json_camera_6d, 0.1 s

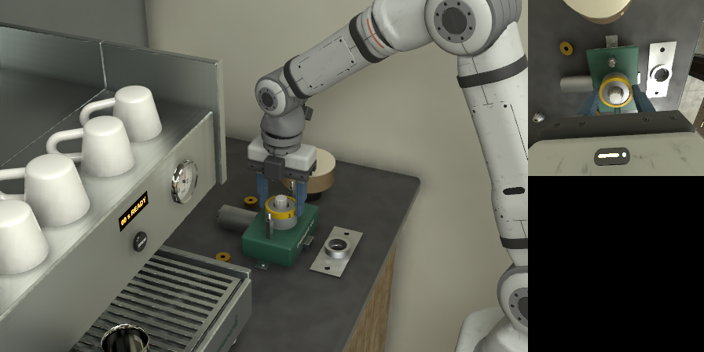R 31 50 1370, 1 84 54, 92 20 -33, 58. Base. Camera 864, 0 -84 -54
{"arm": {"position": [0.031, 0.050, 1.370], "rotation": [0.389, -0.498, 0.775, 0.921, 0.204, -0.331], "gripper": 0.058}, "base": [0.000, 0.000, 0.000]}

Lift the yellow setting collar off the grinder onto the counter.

{"arm": {"position": [0.031, 0.045, 1.367], "rotation": [0.388, -0.499, 0.775, 0.922, 0.203, -0.331], "gripper": 0.054}, "base": [0.000, 0.000, 0.000]}
